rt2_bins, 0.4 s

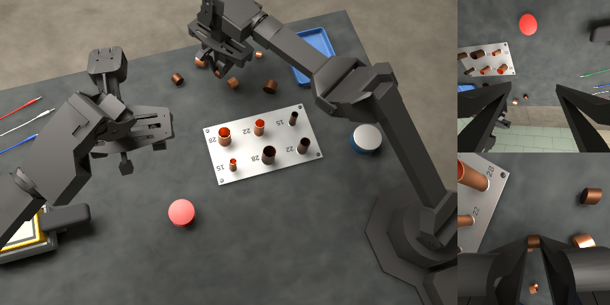R 527 -195 64, -17 5 -98, 86 49 -12, 13. L 342 5 237, 21 -14 -97, 22 97 -9, 59. Camera 51 -53 859, 34 -11 -93, -32 -95 0

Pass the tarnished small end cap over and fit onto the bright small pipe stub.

0 107 131 143 133 166 89 217 125 110 125 119 97 101 46
